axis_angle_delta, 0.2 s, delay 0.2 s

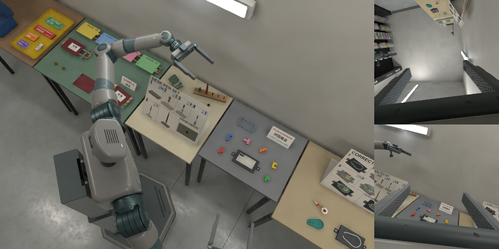R 458 -370 494, 58 81 -7, 81 -57 11, 128. L 588 363 503, 45 -89 -7, 89 46 -3, 128. Base. Camera 202 -433 1738, 16 39 -91, 95 -33 2

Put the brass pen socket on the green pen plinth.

right position: -0.1 0.1 0.1; rotation: -0.46 -0.85 -0.24 0.2
left position: -0.1 0.1 0.0; rotation: -0.53 -0.80 0.28 0.1
base: 2.4 -3.6 0.0
